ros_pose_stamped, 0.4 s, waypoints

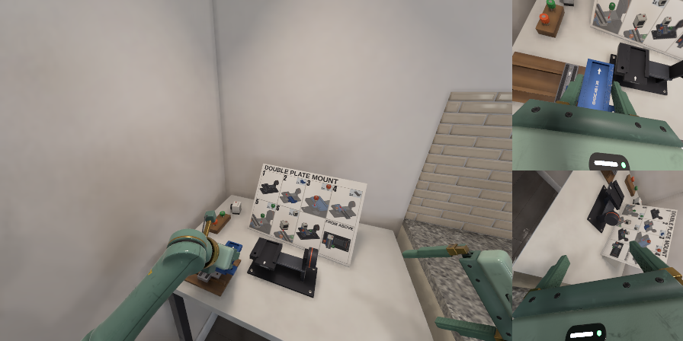R 470 -230 228, 42 61 -67, 53 43 73, 110. L 539 215 127, 71 -8 -70, -13 -99 -1, 52. Base. Head 15 23. Camera 151 24 574, 89 23 -39, 25 -97 0
right_pose: {position: {x: 0.4704, y: -0.2302, z: 0.2282}, orientation: {x: 0.354, y: 0.841, z: 0.399, w: 0.084}}
right_gripper: {position: 0.1100}
left_pose: {position: {x: 0.5393, y: 0.2153, z: 0.1273}, orientation: {x: 0.920, y: -0.062, z: 0.386, w: 0.018}}
left_gripper: {position: 0.0516}
base: {forward: 0.0000, left: 0.0000, turn_left: 0.000}
head: {pan: 0.257, tilt: 0.401}

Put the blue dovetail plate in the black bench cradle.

right_pose: {position: {x: 0.4703, y: -0.2305, z: 0.2282}, orientation: {x: 0.354, y: 0.841, z: 0.400, w: 0.084}}
left_pose: {position: {x: 0.5227, y: 0.1312, z: 0.1132}, orientation: {x: 0.920, y: -0.065, z: 0.385, w: 0.020}}
left_gripper: {position: 0.0393}
base: {forward: 0.0001, left: 0.0001, turn_left: 0.000}
